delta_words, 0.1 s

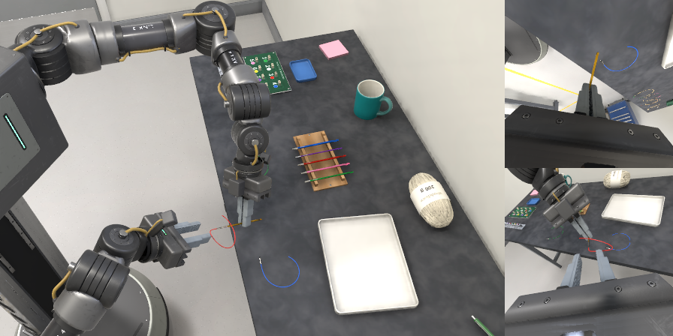R -139 900 543, 64 57 52, 62 1 -78, 28. L -46 978 621, -8 86 -50, 75 -28 -60, 3. Camera 1081, -2 78 62, 100 3 0

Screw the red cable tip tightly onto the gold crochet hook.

R left 1 tipnear 17 ccw 16 tipright 14 L right 0 close 2
